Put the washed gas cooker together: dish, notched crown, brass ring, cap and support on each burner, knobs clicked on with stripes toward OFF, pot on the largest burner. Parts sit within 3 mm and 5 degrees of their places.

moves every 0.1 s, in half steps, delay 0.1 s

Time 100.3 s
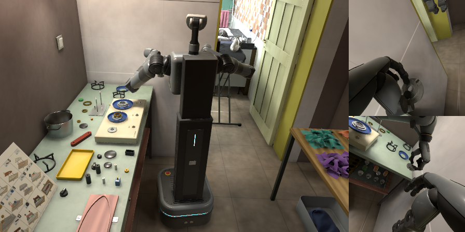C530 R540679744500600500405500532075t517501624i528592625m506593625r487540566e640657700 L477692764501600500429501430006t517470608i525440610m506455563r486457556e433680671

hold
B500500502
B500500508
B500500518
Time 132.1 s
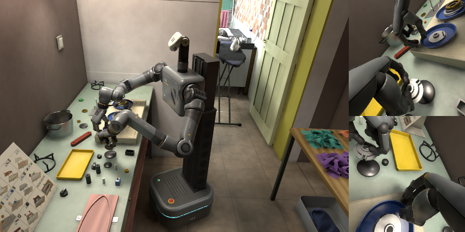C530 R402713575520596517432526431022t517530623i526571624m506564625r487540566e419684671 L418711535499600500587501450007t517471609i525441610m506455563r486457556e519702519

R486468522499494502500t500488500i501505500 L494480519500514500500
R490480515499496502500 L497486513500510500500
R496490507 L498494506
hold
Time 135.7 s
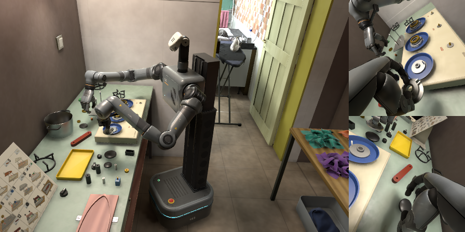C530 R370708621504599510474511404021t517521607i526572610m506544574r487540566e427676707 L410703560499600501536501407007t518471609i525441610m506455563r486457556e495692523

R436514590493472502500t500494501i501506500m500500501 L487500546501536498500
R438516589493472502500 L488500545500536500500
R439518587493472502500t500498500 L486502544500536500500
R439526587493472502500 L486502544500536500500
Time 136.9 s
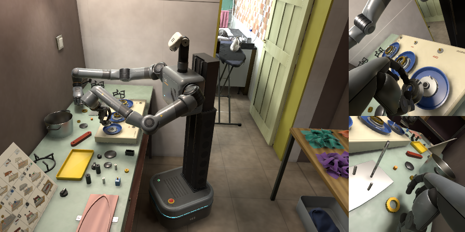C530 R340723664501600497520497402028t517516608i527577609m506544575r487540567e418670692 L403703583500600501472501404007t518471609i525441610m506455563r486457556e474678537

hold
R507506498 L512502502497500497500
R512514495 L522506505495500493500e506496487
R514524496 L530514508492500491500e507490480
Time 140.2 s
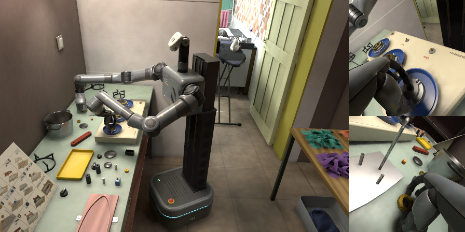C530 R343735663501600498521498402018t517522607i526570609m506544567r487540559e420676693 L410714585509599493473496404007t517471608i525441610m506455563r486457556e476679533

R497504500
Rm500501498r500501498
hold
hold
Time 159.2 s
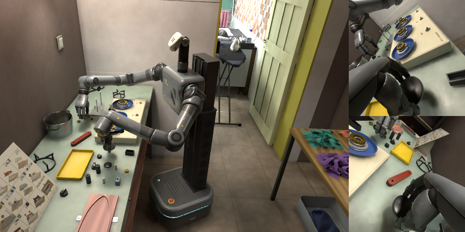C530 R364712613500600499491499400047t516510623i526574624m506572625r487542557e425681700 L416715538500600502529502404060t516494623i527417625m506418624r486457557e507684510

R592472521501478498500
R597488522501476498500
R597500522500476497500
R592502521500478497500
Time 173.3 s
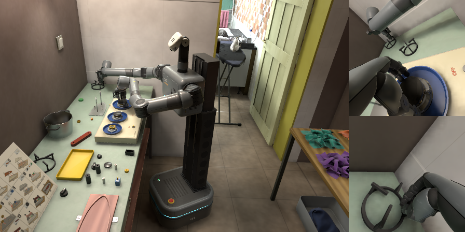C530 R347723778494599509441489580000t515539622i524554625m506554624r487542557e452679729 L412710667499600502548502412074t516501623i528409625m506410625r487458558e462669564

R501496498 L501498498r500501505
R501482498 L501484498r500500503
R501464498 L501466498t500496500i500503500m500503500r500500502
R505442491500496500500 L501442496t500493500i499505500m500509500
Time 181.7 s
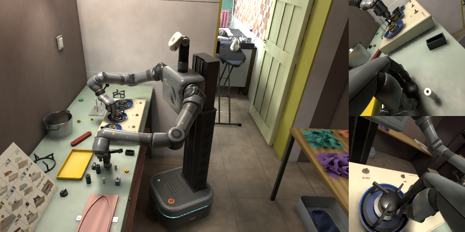C530 R407708616515599498575487435000t517539622i524554625m506553624r486543556e427683701 L418729516500600501529501404035t516482623i526430625m506432624r487460563e507679508

Lr500500497
hold
Lr500499497
R498500499
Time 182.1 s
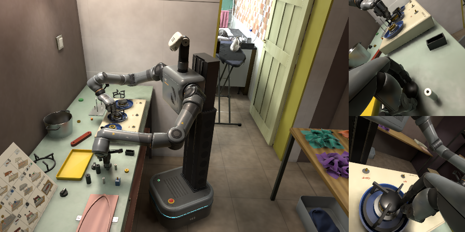C530 R407708616515599498575487435000t517539622i524554625m506553624r486543556e427683701 L418729516499600501528501404035t516482623i526430625m506432624r487460559e507679508

hold
hold
R498500499t504525489i499483492m500489494 Lr500499499
Rt501500500i500499500m500499500
Rt500499500i500501500m500501500
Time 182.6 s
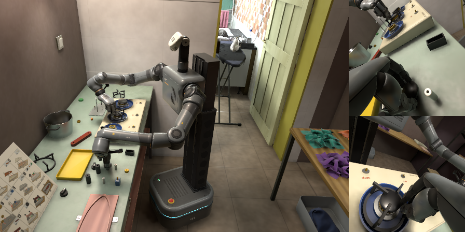C530 R407708616515599498575487435000t517538623i524554625m506553624r486543556e427683701 L418729516499600501528501404035t517482623i526430625m506432624r487459557e507679508

Rt500499500i500502500m500502500
Rt500499499i500502499m500502499
Rt500499499i500502499m500503499
Rt500494500i501509499m500508500r500498504
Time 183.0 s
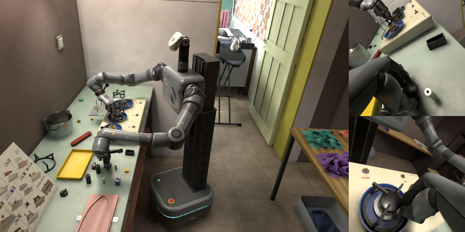C530 R407708616515599498575487435005t517535623i524557625m506555624r486543556e427683701 L418729516499600501528501404035t517482623i526430625m506432624r487458556e507679508

Rt500494501i501507500m500507501r500497506
Rt500496501r500497507
Ri500501500r500499506
R498494499t500501500r500500504 L500500503
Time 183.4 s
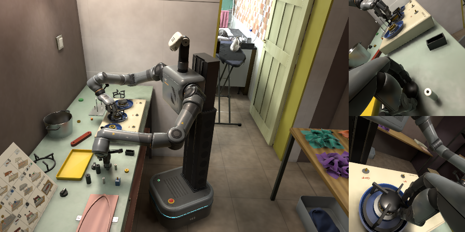C530 R407708616515599498575487435017t517530623i525564625m506563625r487540562e427683701 L418729516499600501528501404035t517482623i526430625m506432624r487458556e507679508

R498478499t500501500i500499500 L499486502
R498462509r500500502 L499464502
R498448527499502502500r500500501 L499440507500498500500t501489498i500507498m500504498r500499500
R494452553499504502500t500497500i500503500m500503500 L498426524500494500500
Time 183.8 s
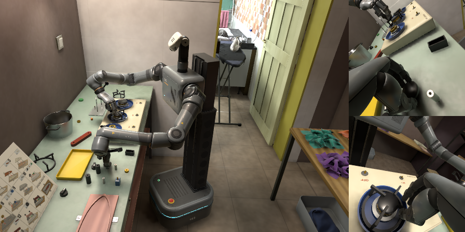C530 R407704616515599498575487435016t517530623i525563625m506563625r487540566e426682701 L418725516500600502528502404035t517482623i526430625m506432624r487458556e507678507

R489468580499508502500 L491420545502490501500t502487498i499508498m500505498
R485486598500510500500e538474572 L487430562500486500500t502485498e505480491
R483496604500508500500e544472572 L484446578500482500500t502483497i499509498m500506498e502484494
R484502602500508503500 L483464588500480500500
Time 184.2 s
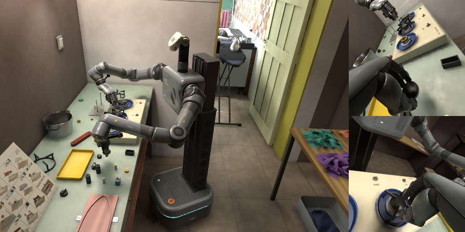C530 R405696632514599496571487431021t517528624i525566625m506566625r487540567e432676713 L416710525499600502535502406035t517482623i526430625m506432624r486457556e509673505

R484504599500508503500 L483480594500478500500
R484504599502508501500e548466554 L484492596502478501500
R482504601500508500500e547446553 L481496597502478501500
R482506601502510501500 L481496597500478500500
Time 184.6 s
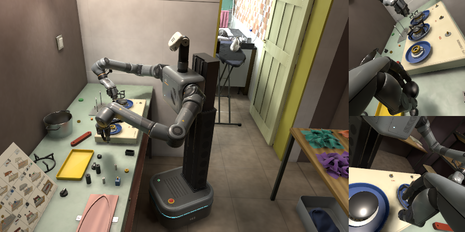C530 R401697654512599494567488427022t517527624i525566625m506566625r487540567e442670726 L412705545499600501550502413035t517482623i526430625m506432624r486457556e507674506

R482506601500510503500 L482492598500478500500
R484508602500508503500e538476527 L483486591502480501500
R484508602502508501500e535468524 L485480579502482501500
R484508599502508501500e527474518 L489480559500486500500
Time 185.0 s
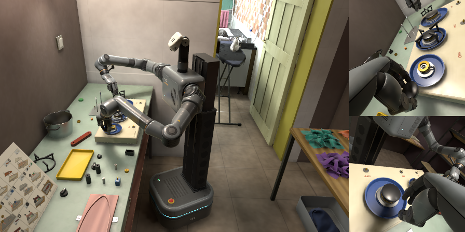C530 R397698676510599493561488422022t517527624i525566625m506566625r487540567e452663734 L408703565499600502563502422035t517482623i526430625m506432624r486457556e501675509

R484512599502508501500e522474514 L492482540500490500500
R484514599502510501500e519476511 L496490523
R484514599500510503500e515466510
R484518599500508503500e507478504 L502500501
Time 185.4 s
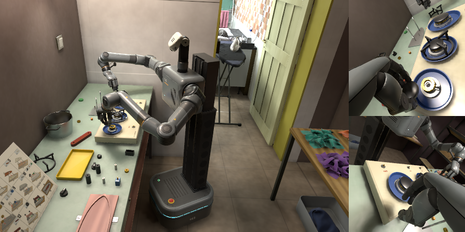C530 R394700698508599492556489418022t517527624i525566625m506566625r487540567e458658738 L406699575499600502569502427035t517482623i526430625m506432624r486457556e496675512

R484522596502508501500e499492502
R484528589502508501500e490484497
R485530579502508501500e487490494
R489528559e485506495
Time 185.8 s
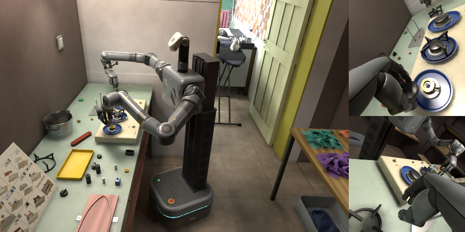C530 R390705719506599491551489414022t517527624i525566625m506566625r487540567e458654738 L407699576499600502569502427035t517482623i526430625m506432624r486457556e496675512

R494528535502502501500e491514495
R497520516e497506500
R499510504
R500502500
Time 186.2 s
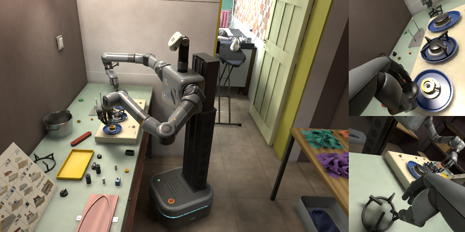C530 R389711728505599491548490413022t517527624i525566625m506566625r487540567e456655737 L406699575499600502569502427035t517482623i526430625m506432624r486457556e496675512

hold
hold
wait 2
R503498500
hold
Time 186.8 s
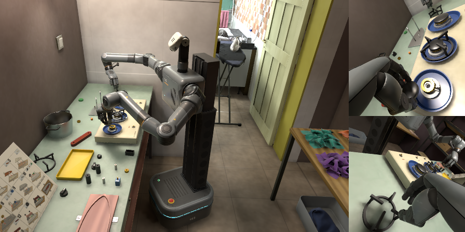C530 R389711728505600492549490413022t517527624i525566625m506566625r487540567e456655737 L407699575499600502569502427035t517482623i526430625m506432624r486457556e496675512

hold
hold
R498512499498500499500 L505502510
R498526499497502497500 L512508520500498500500
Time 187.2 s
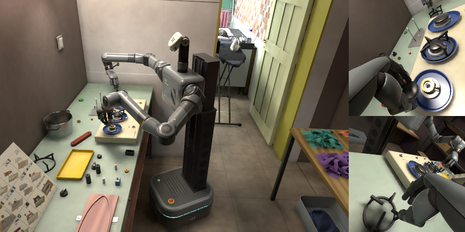C530 R389711728505600492549490413022t517527624i525566625m506566625r487540567e456655737 L407699576499600502569502427035t517482623i526430625m506432624r486457556e496675512

R500532500 L518516531501498498500
R500532500 L520522535
R500530500 L515524526503500500500
R500524500 L508526515t501486498i500508498m500505498
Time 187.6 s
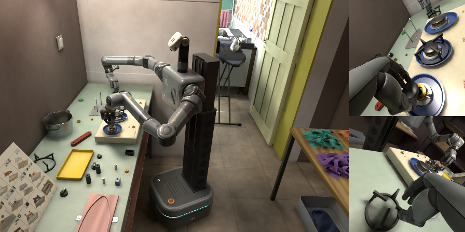C530 R389718728506599490548488413022t517527624i525566625m506566625r487540567e455659736 L410703582500600502569502428035t517482623i526430625m506432624r486457556e497677513

R500520500 L503524505t501489499i500507499m500504499
R500516500 L502520501
R500508500 L500518500
L500512500
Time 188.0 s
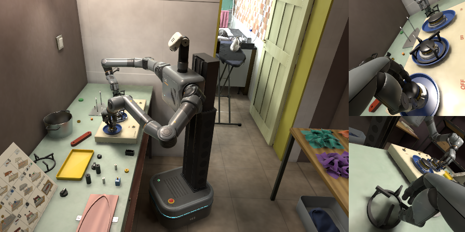C530 R389722728506599490548488413022t517527624i525566625m506566625r487540567e455662736 L411708583500600503569503428035t517482624i526430625m506432624r486457556e498680513

L501506498
hold
hold
Rt500503500i500497500m500497500
Rt500506500i500495500m500495500
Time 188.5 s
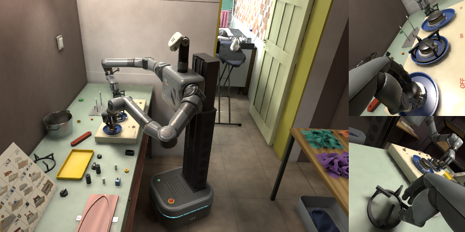C530 R389722728506599490548489413022t517527624i525566625m506566625r487540567e455662736 L411710583500600503569503428035t517482624i526429625m506432624r486457556e498681513

Rm500495500
Rt500505500i499495500m500495500
Rt500504500i499495500m500495500
Rt500504500i499495500m500495500
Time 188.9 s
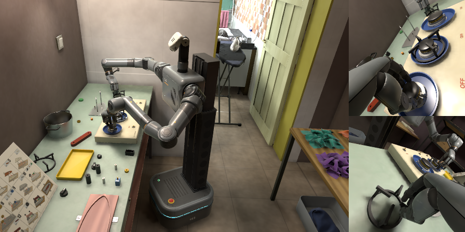C530 R389722728506599490548489413010t517534624i525560625m506560625r487540567e455662736 L411710583500600503569502428035t517482624i526429625m506432624r486457556e498681513

Rt500504500i499494500m500494500
Rt500504500i499494500m500494500
Rt500501499i500498499m500499499
Rt502520492i499491496m500491495r500500499
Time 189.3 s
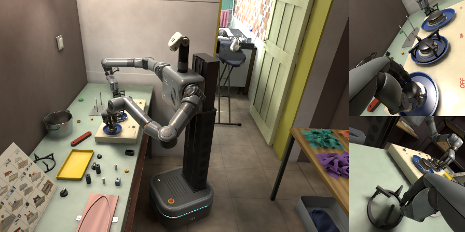C530 R389722728506599490548489413003t517536624i524555626m506555626r487540567e455662736 L411710583500600503569502428035t517482624i526429625m506432624r486457556e498681513

Rt506539479i499482491m500483489r500500497
Rt509548467i498475486m500477484 Lt501488498m500505498
Rt509546469m500477484r500500497 Lt501486498i500508498m500506498
Ri498474485m500476484r500500497 Lt501488498m500505498
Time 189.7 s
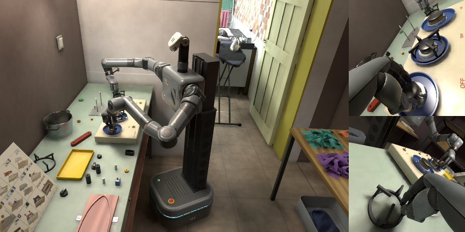C530 R389722728506599490548489413000t516539622i524555625m506555624r487540564e455662736 L411710583500600503569502428035t517482624i526429625m506432624r486457556e498681513

Rr500500497 Li500507498
Rr500500497
hold
Rr500501497
hold
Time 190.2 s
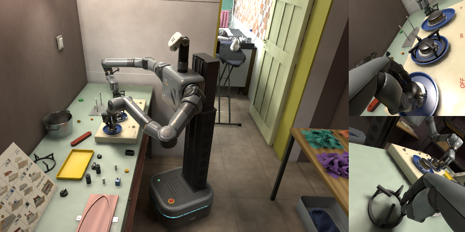C530 R389722728506599490548488413000t516539622i524555624m506554624r487540560e454662736 L411710583500600503569502428035t517482624i526430625m506432624r486457556e498681513

hold
Rr500501498
hold
hold
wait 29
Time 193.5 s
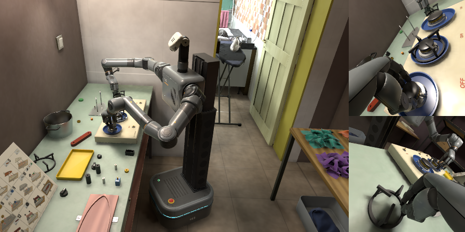C530 R389722728506599490548488413000t516539622i524555624m506554624r487542556e455662736 L411710583500600503569502428035t517482624i526430625m506432624r486457556e498681513

Rt511545470i498473485r500501500
hold
hold
hold
hold
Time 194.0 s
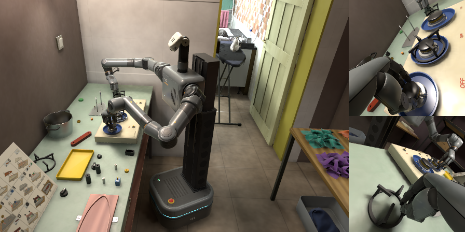C530 R389722728506599490548488413000t517539623i524555624m506554624r486543556e455662736 L411710583500600503569502428035t517482624i526430625m506432624r486457556e498681513

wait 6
Lt501490499i500506499m500504499
Lt501495500i500503500m500502500
Lt500501500i500499500m500499500
Lt500501500
Lt500502500i500498500m500498500
Lt500502500i500498500m500498500
Lt500504500i500496500m500496500
